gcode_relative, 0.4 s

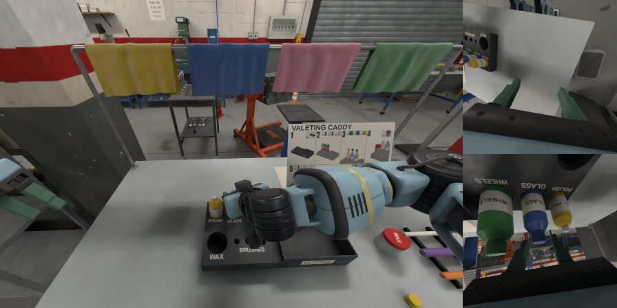R 491 -31 954, 72 25 -65, -34 94 0, 44. L 417 410 1023, 1 -36 -93, 0 93 -36, 75. Base. Camera 195 -5 1336, 79 -4 -62, -5 -100 0

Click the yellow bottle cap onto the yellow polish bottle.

T1 G91 G1 X-5.0 Y-5.7 Z33.9 A0.0 B0.2 C-0.3 S44.4
